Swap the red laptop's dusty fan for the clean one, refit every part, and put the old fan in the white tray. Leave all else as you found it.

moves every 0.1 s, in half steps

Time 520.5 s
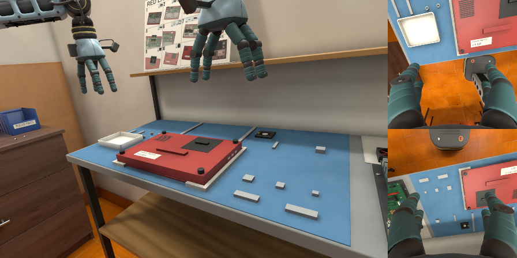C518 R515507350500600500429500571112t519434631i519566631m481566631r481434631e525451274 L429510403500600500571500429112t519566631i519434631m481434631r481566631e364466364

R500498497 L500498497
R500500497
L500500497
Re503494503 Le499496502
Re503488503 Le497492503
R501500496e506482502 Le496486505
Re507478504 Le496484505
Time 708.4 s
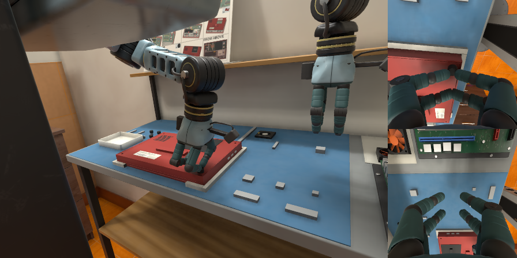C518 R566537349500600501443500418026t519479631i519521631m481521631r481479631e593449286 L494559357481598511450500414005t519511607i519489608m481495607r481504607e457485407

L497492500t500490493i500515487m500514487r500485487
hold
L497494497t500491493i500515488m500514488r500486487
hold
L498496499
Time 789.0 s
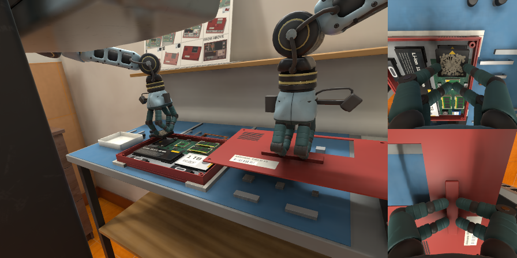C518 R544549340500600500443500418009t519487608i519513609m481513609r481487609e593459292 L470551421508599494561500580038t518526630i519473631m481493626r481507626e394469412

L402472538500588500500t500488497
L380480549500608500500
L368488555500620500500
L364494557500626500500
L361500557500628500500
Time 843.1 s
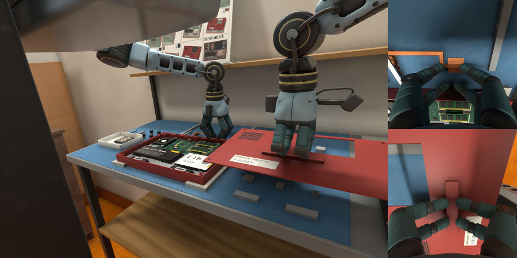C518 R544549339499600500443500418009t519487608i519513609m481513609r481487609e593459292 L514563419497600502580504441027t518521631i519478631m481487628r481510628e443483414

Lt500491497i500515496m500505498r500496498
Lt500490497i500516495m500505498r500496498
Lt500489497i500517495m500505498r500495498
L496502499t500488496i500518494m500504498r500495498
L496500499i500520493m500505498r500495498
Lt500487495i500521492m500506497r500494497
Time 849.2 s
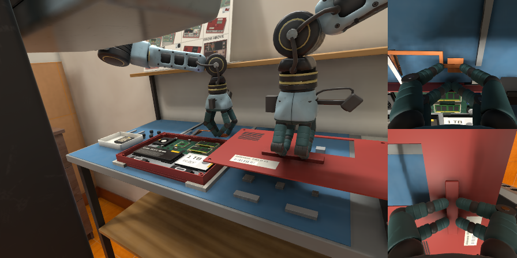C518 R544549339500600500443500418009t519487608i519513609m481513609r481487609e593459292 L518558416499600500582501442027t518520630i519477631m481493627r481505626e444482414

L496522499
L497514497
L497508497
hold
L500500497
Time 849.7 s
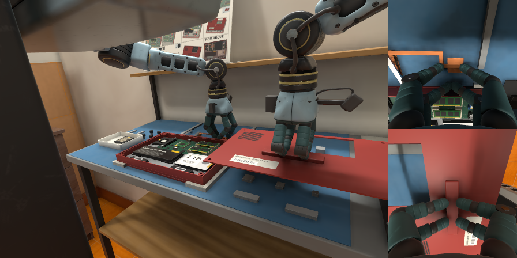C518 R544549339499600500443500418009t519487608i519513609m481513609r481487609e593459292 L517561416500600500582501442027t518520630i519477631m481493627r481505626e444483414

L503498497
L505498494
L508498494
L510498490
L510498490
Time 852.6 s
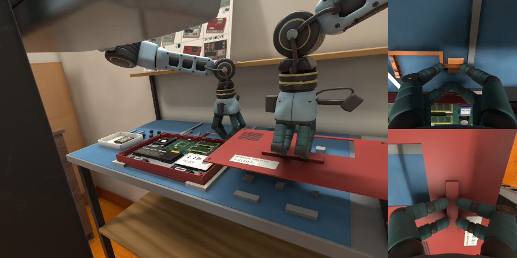C518 R544549339499600500443500418009t519487608i519513609m481513609r481487609e593459292 L524562416501600502582500442027t519520631i519478631m481493627r481505626e450484411

L498490499
L498484499
L498478499
L497472497
L497462497
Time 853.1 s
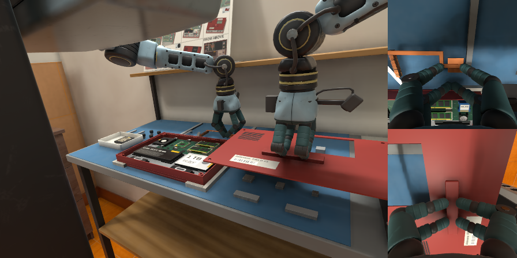C518 R544549339499600500443500418009t519487608i519513609m481513609r481487609e593459292 L525559416502600502582500442027t518520631i519478631m481493627r481505626e450483412

L493452499
L471448494
L442450489500498503500
L413462486
L396474482
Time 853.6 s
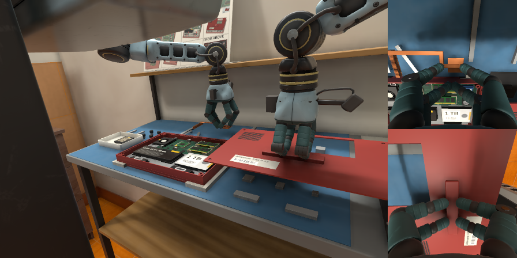C518 R545549339499600500443500418009t519487608i519513609m481513609r481487609e593459292 L519550415501600503582500443027t518520631i519478631m481493627r481505626e441479417

L384488481497500503500
L381496478
L380500477498500506500
L381504478498498506500
L388508479
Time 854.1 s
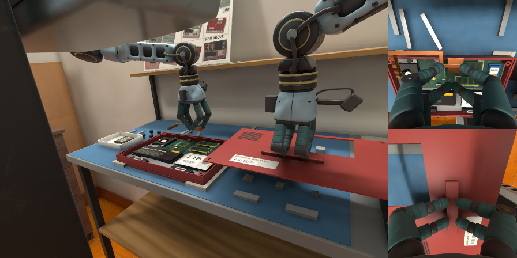C518 R544549340499600500443500418009t519487608i519513609m481513609r481487609e593459292 L494548411500600502582502443027t518520631i519478631m481493627r481505626e420476419

L400512480
L429522486
L459528493
L484524495
L494514498500500503500
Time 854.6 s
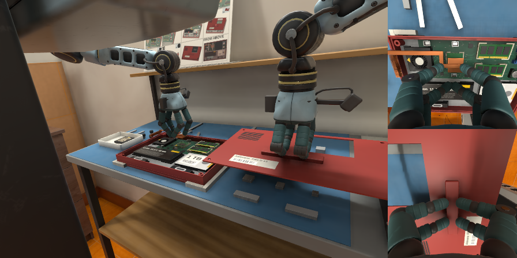C518 R544549340500600500443500418009t519487608i519513609m481513609r481487609e593459292 L481553408499600502583502444027t518520631i519478631m481493627r481505626e409476416

hold
hold
hold
L498504499
L500508497500502500500
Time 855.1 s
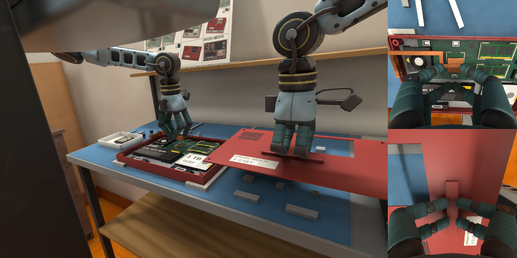C518 R544549340500600500443500418009t519487608i519513609m481513609r481487609e593459292 L481553408498600502583503444027t518520631i519478631m481493627r481505626e409476416

L500514497
L498518499
L497516500
L496514499
L496510499
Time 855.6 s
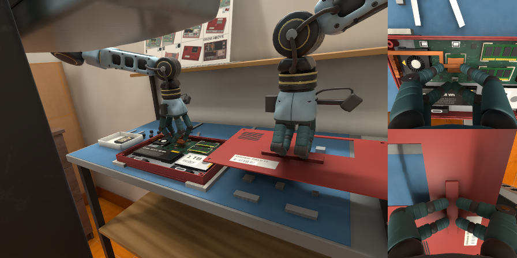C518 R544549340500600500443500418009t519487608i519513609m481513609r481487609e593459292 L481557408498600501582503443027t518520631i519478631m481493627r481505626e410477416

L497510500
L498510499
L501508498
L500504497
hold
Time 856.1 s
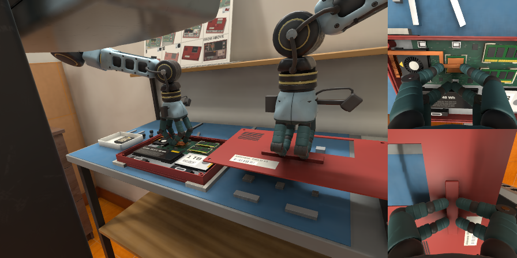C518 R544549340500600500443500418009t519487608i519513609m481513609r481487609e593459292 L481559408498600502582503443027t518520631i519478631m481493627r481505626e410478416

hold
L498500499
hold
L501502498
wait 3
L498498499
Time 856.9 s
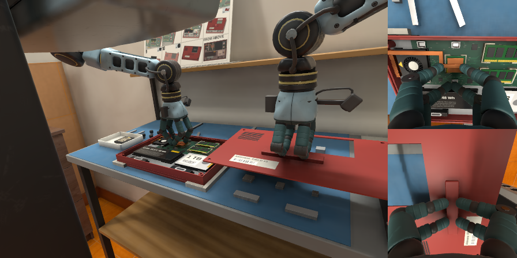C518 R544549340500600500443500418009t519487608i519513609m481513609r481487609e593459292 L481559408498600502582503443027t518520630i519477631m481493627r481505626e410478416

hold
hold
hold
L498500499
Lt500490497i500519494m500502499r500498499
Lt500499499i500507497m500490502r500511502
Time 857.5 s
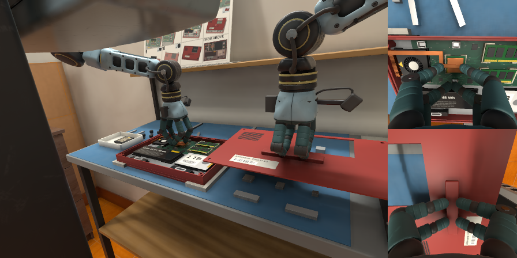C518 R544549340500600500443500418009t519487608i519513609m481513609r481487609e593459292 L481559408498600502582503443027t518520630i519477631m481492627r481505627e410478416

Lt500507500i500496499m500480504r500522504
Lt500509501i500493500m500480504r500522504
Lt500509501i500491501
Lt500507501i500495501
Lt500502500
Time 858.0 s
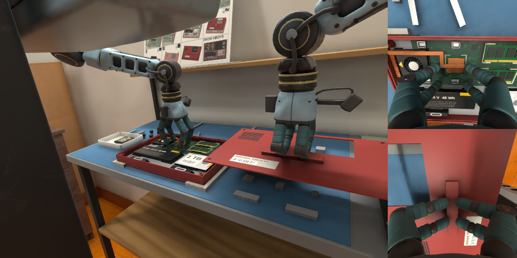C518 R544549340500600500443500418009t519487608i519513609m481513609r481487609e593459292 L481559408498600502582503443043t518530631i519471631m481472631r481527631e410478416

Lt500499500
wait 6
L498498499
L500496497
L500488497
L498480499
L498472499
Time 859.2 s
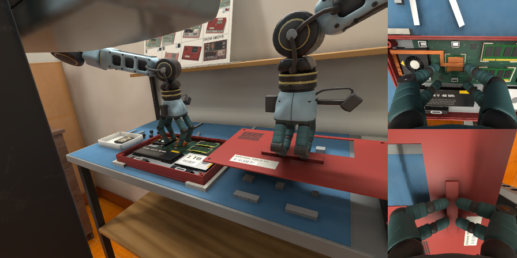C518 R544549340500600500443500418009t519487608i519513609m481513609r481487609e593459292 L481557408498600502582503443043t518529631i519471631m481471631r481528631e410478416

L498468499
L498474499
hold
hold
hold
L498498499
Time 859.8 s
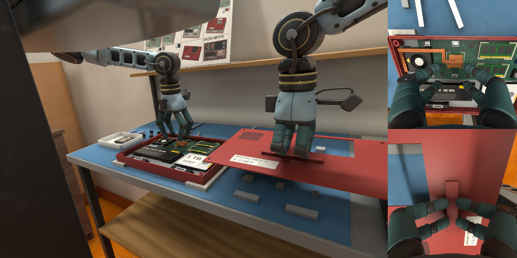C518 R544549340500600500443500418009t519487608i519513609m481513609r481487609e593459292 L481553408498600502582503443043t518529631i519471631m481471631r481528631e409476416

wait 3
L498498499
hold
hold
Lt500501500i500499500m500498500r500502500
Lt500508502i500492502m500491502r500509502
Lt500521503i500479503m500478503r500522503
Lt500529501i500469501m500469501r500531501
Lt500527498i500471498m500471498r500529498
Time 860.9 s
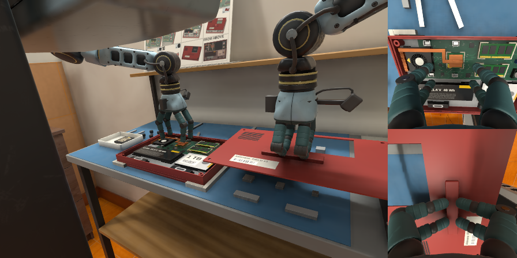C518 R544549340500600500443500418009t519487608i519513609m481513609r481487609e593459292 L481553408498600502582503443080t518549634i519453635m481453634r481547634e409476416

Lt500517497
hold
hold
hold
L503496503500498500500t500491500i500509500m500509500r500490500
L506494508500494500500t500488500i500511500m500511500r500488500
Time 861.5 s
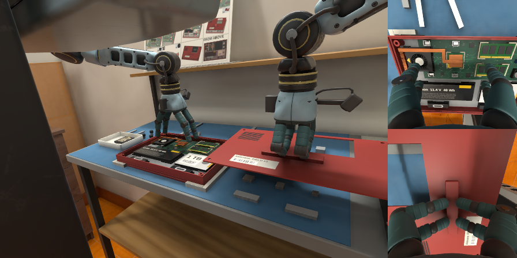C518 R544549340500600500443500418009t519487608i519513609m481513609r481487609e593459292 L481553408498600502582503443111t518563632i519436632m481436632r481563631e409476416

L510492513500492500500t500489500i500510500m500511500r500488500
L511492514500492500500t500490499i500509499m500510499r500489499
L513492519500490497500t500490499i500509499m500510499r500489498
L516494521500488497500t500489494i500510499m500510497r500489493
L520494529500482497500t500487487i500511492m500512489r500486486
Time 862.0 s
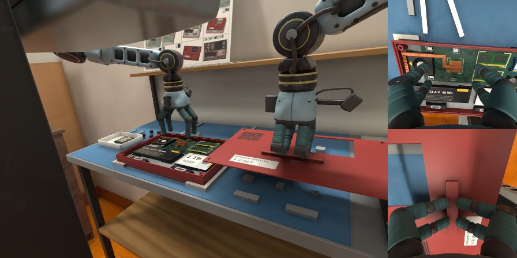C518 R544549340500600500443500418009t519487608i519513609m481513609r481487609e593459292 L484551412498600501586502448076t518544630i519452631m481453631r481544629e411476417

L526496534501480498500t500484483i500513487m500516484r500484483
L527496540500478500500t500487486i500516483m500515484r500487486
L528496541500476500500t500491490i500513486m500512488r500490490
L530498542500476497500t500492494i500509489m500509491r500491494
L530500542500476497500t500492497i500508493m500508495r500492497
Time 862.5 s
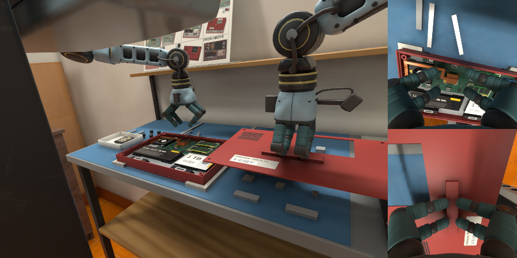C518 R544549340500600500443500418009t519487608i519513609m481513609r481487609e593459292 L489551420499600500593501462036t519525610i519472613m481474612r481525611e416476418

L530502542501476498500t500497499i500508496m500507497r500498498
L531502541501476498500t500497500i500503498m500502499r500496499
L530504540501476498500t500499500m500501499r500499499
L525506536501478498500t500497499i500504498m500504498r500494498
L518514528501484498500t500499500i500503500m500502500r500498500
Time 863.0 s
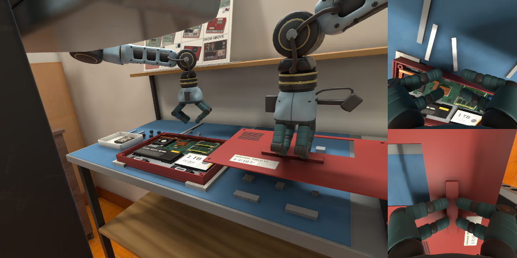C518 R544549340500600500443500418009t519487608i519513609m481513609r481487609e593459292 L496552429499600500598501478025t519519609i519478608m481479609r481520609e422478418

L512520517501490498500t500497498i500505498m500505498r500495498
L507524511501494498500t500500501i500501501m500500501r500501501
L505526507501496498500
L503526505
L503524503500498500500
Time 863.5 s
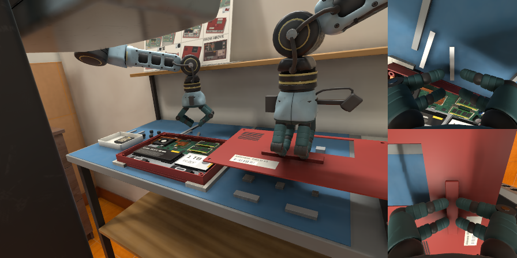C518 R544549340500600500443500418009t519487608i519513609m481513609r481487609e593459292 L498557432500600500599500484021t519519609i519481609m481481609r481519609e425480418

L502522501500498500500
L500520500
L498518499
L498518499
hold
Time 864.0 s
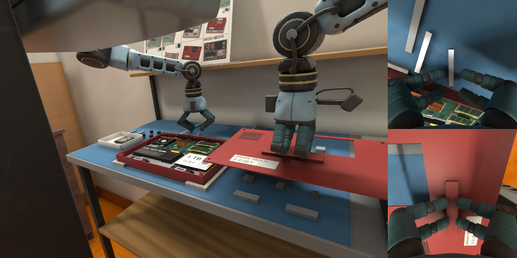C518 R544549340500600500443500418009t519487608i519513609m481513609r481487609e593459292 L498561432500600500599500484022t519519609i519481609m481481609r481519609e427482417

hold
hold
hold
L497516497
L494530498
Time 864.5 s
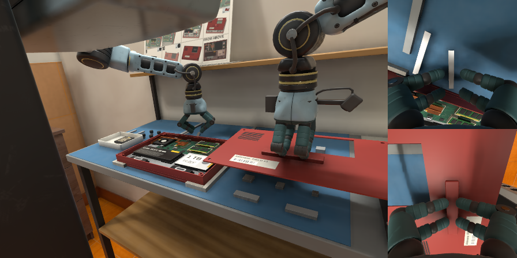C518 R544549340500600500443500418009t519487608i519513609m481513609r481487609e593459292 L498562432500600500599500484022t519519609i519481609m481481609r481519609e427482416

L494536498
L496530499
hold
L498508499
hold
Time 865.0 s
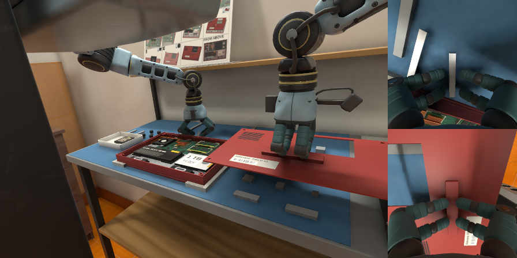C518 R544549340500600500443500418009t519487608i519513609m481513609r481487609e593459292 L498568432500600500599500484022t519519609i519481609m481481609r481519609e428484415

hold
hold
Lt500495500i500505500m500505500r500495500
hold
Lt500495500i500505500m500505500r500495500
Lt500495500i500505500m500505500r500495500
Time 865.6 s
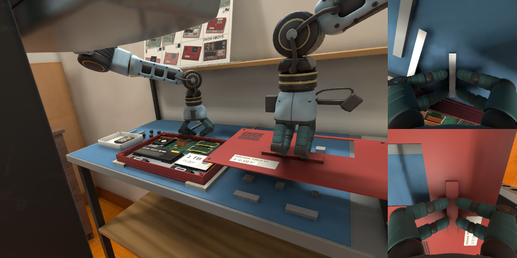C518 R544549340500600500443500418009t519487608i519513609m481513609r481487609e593459292 L498568432500600500599500484011t519513609i519486609m481486609r481514609e428484415

Lt500495500i500505500m500505500r500495500
Lt500495500i500505500m500505500r500495500
Lt500498500i500505500m500505500r500495500
Lt500499499i500501499m500501499r500499499
Lt500498498i500503498m500502498r500498498
Lt500497497i500504497m500503497r500497497
hold
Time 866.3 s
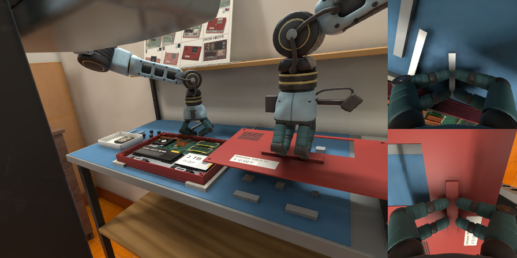C518 R544549340500600500443500418009t519487608i519513609m481513609r481487609e593459292 L498568432500600500599500484002t519509608i519490609m481491608r481509608e428484415

Lt500498499
hold
Lt500498500m500503499r500498499
Li500504498r500497499
Lt500497499i500504497m500504498r500496498
hold
hold
L498500499
hold
L498498499
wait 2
L498494499i500505496m500505497r500496497
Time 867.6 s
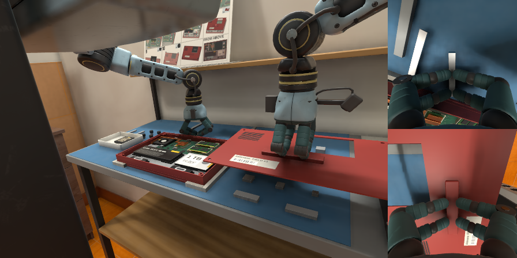C518 R544549340500600500443500418009t519487608i519513609m481513609r481487609e593459292 L498568432500600500599500484001t519508608i519491608m481491608r481508608e428484415

L498490499
L498482499
L498474499
L498458499
L497440497
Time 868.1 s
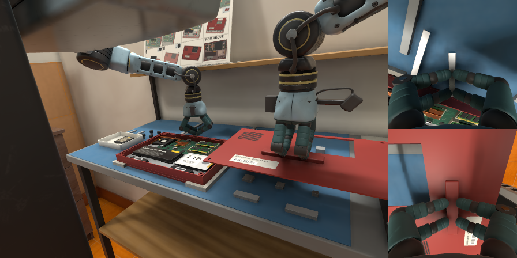C518 R544549340499600500443500418009t519487608i519513609m481513609r481487609e593459292 L498564432500600500599500485001t519508609i519491608m481491608r481508608e427483416

L488434483500508500500
L470444455500526500500
L454462429500542500500
L441480411500552500500
L441494405499554502500
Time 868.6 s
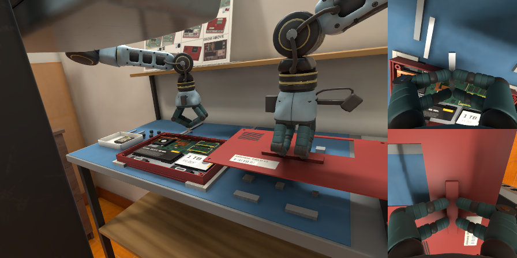C518 R544549340499600500443500418009t519487608i519513609m481513609r481487609e593459292 L492554423500600501594500467001t519508609i519491608m481491608r481508608e418478417

L442504409497554500500
L454514426497544500500
L471526453
L485528475
hold
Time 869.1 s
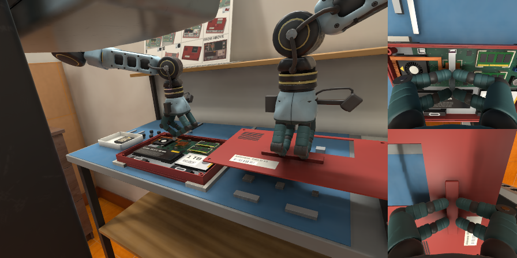C518 R544549339500600500443500418009t519487608i519513609m481513609r481487609e593459292 L484556410501600500583500443001t519508609i519491608m481491608r481508608e411478416

hold
L497502497
hold
hold
L498514499
L498528499502502501500
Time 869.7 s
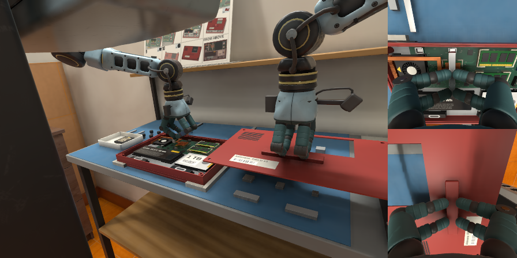C518 R544549340500600500443500418009t519487608i519513609m481513609r481487609e593459292 L483559410500600500582499443001t519508609i519491608m481491608r481508608e411479416

L498532499
L498528499
L500520497
L498514499
L498510499
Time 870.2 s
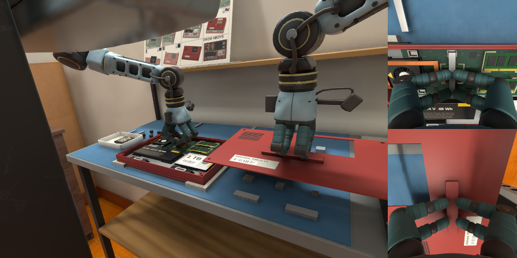C518 R544549339500600500443500418009t519487608i519513609m481513609r481487609e593459292 L483563410500600500582500442000t519508608i519491608m481491608r481508608e412481415

L498512499
L498512499
hold
hold
L497506500t500499500i500503499m500502499r500498499
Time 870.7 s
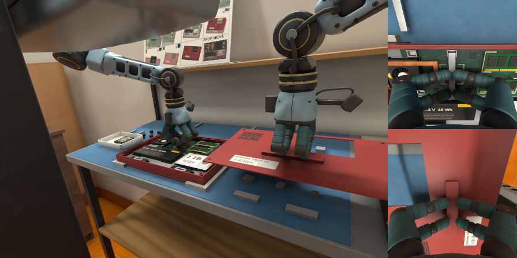C518 R544549339500600500443500418009t519487608i519513609m481513609r481487609e593459292 L484564410500600501582500442001t519508608i519491607m481491607r481508608e412481415

L497500500t500500501i500501500m500501500r500500501
L498498499t500502500i500498500m500498500r500502500
L498496499t500505500i500495500m500496500r500505500
Lt500511500i500490500m500490500r500511500e502492504
L498492499t500510501i500492501m500492501r500509501
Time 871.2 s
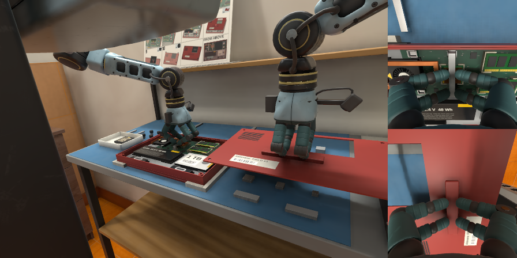C518 R544549340499600500443500418009t519487608i519513609m481513609r481487609e593459292 L484564410500600500582500442007t519511608i519488608m481489608r481511608e412481415

L497490497t500506501m500494501
L497484500
L500472510
L500464526
L502466558
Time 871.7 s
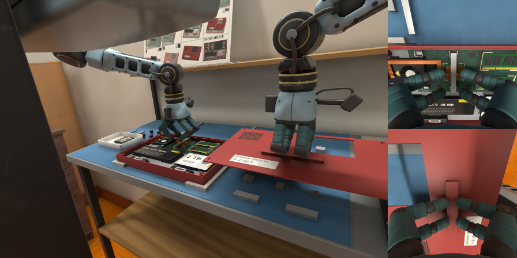C518 R544549340500600500443500418009t519487608i519513609m481513609r481487609e593459292 L483560411500600501582500442021t519519609i519482608m481482608r481519608e411478416

L504476591
L505488617
L506496629
L505504623
L503512603500498500500
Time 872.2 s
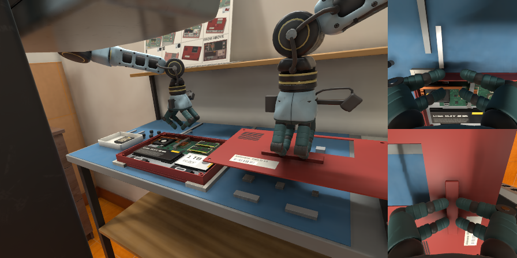C518 R544549340500600500443500418009t519487608i519513609m481513609r481487609e593459292 L485557433500600500581500442021t519519609i519482608m481482608r481519608e414476418

L501522568
L499528536
L498524512
hold
L498506499
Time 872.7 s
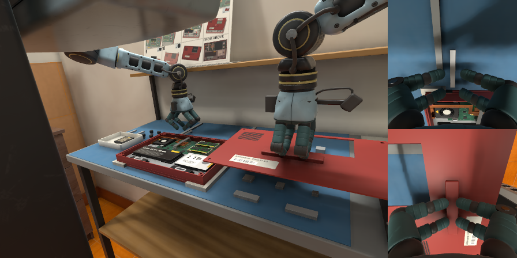C518 R544549340500600500443500418009t519487608i519513609m481513609r481487609e593459292 L485562442499600499582500443021t519519609i519482608m481482608r481519608e418478418

hold
hold
hold
L500514497501500498500
L500528497
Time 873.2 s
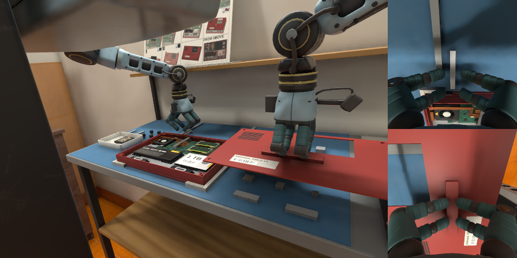C518 R544549340500600500443500418009t519487608i519513609m481513609r481487609e593459292 L485563442500600500582500443021t519519609i519482608m481482608r481519608e418478418

L500534497501498498500
L500530497
hold
L498510499
hold
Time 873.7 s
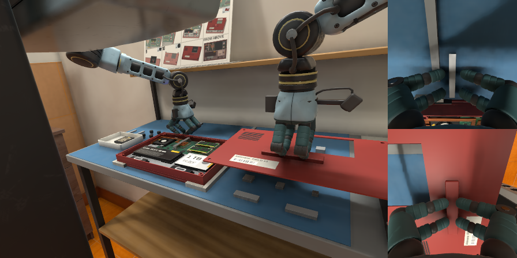C518 R544549340500600500443500418009t519487608i519513609m481513609r481487609e593459292 L485568442500600500583500444021t519519609i519482608m481482608r481519608e420480417

L498500499
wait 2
Lt500495500i500504501m500504501r500496501
hold
Lt500495500i500505500m500505500r500495500
Lt500495500i500505500m500505500r500495500
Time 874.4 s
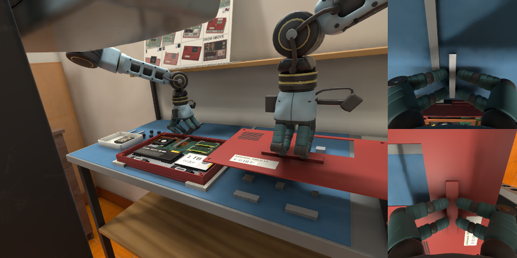C518 R544549340500600500443500418009t519487608i519513609m481513609r481487609e593459292 L485568442500600500583500444012t519514609i519486609m481486609r481514609e420480417

Lt500495500i500505500m500505500r500495500
Lt500495500i500505500m500505500r500495500
Li500505500m500505500r500495500
Lt500500499i500501499m500501499r500499499
Lt500498498i500503497m500503497r500497497
Li500504497
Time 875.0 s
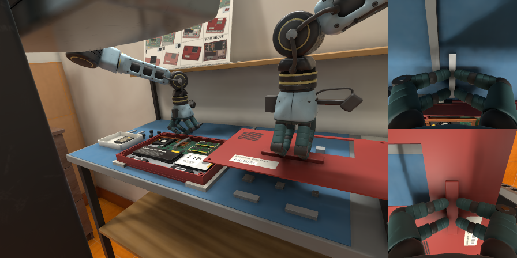C518 R544549340500600500443500418009t519487608i519513609m481513609r481487609e593459292 L485568442500600500583500444002t519509608i519491608m481491608r481509608e420480417

hold
Li500503498
Lr500499500
Lt500498499i500503498m500503499r500497499
Li500504498m500504498r500496498
Lt500497499
Lt500497498i500505497m500505497r500495497
hold
L498500499
L498498499
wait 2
L500496497
L500492497
L498486499
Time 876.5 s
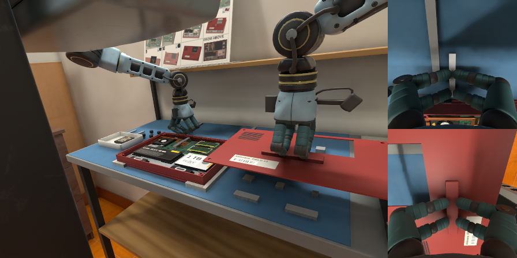C518 R544549340500600500443500418009t519487608i519513609m481513609r481487609e593459292 L485567442500600500582500443001t519508608i519491608m481491608r481508608e420480417

L498478499
L498468499
L498448496
L495434491
L479436465
